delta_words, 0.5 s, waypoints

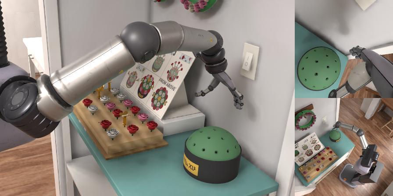R 227 423 979, -28 96 -6, 94 29 16, 81, tips 13 -31 89, 18 110 89, 3 110 91, -11 111 88. Base. Camera 1503, 1 39 92, 100 -3 0

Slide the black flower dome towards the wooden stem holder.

R right 23 down 65 away 15 tipaway 1 tipleft 1t500500500 B500500500
